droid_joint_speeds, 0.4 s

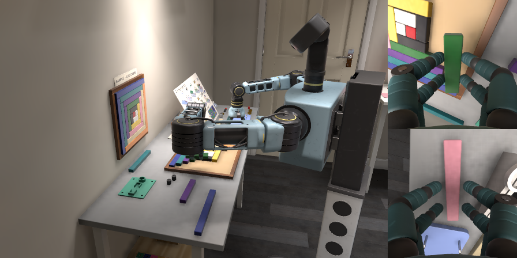R joints 83 66 -91 103 86 -83 5, 467 -313 42, 0 0 -100, 85 53 0, 28, tips 19 -22 131, 19 22 131, -19 22 131, -19 -22 131. L joints 93 45 -98 113 87 -67 8, 462 85 81, 15 -26 -95, -48 83 -30, 20, tips 18 19 131, 19 -17 131, -19 -18 131, -19 18 131. Torso joints 631. Base. Camera -154 1069 675, 50 -78 -38, -85 -53 -1

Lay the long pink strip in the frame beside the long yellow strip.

[0.00, 0.00, 0.00, 0.00, 0.00, 0.00, 0.00, 0.75, 0.000, 0.000, 0.000, 0.000, 0.000, 0.000, 0.000, 0.000, 0.000, 0.000, 0.000, 0.000, -0.13, -0.27, -0.04, -0.17, -0.02, 0.17, -0.28, 0.96, 0.000, 0.000, 0.000, 0.000, 0.000, 0.000, 0.000, 0.000, 0.000, 0.000, 0.000, 0.000, 0.000, 0.000, 0.000, 0.000]
